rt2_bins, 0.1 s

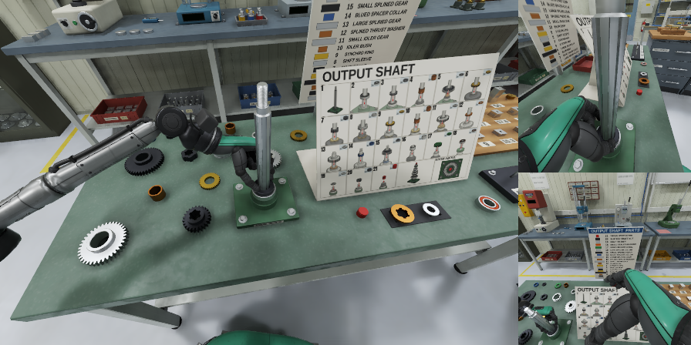R 501 -259 461, 0 61 -79, 100 0 0, 96, tips 15 -12 123, 21 106 124, 4 106 125, -13 107 122, -28 104 102. L 474 41 82, -37 -43 -82, -76 64 1, 17, tips 15 -25 124, 15 -69 125, 6 -45 64, -10 -43 56, -22 -41 51. Base. Camera 191 9 431, 66 9 -75, 11 -99 -3

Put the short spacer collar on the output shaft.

0 128 128 128 128 128 128 0 128 128 128 128 128 128 128 128 128 128 128 128 128 128 128 128 128 128 128 128 128 167 128 135 128 128 121 128 128 127 129 128 128 129 128 128 129 128 128 128
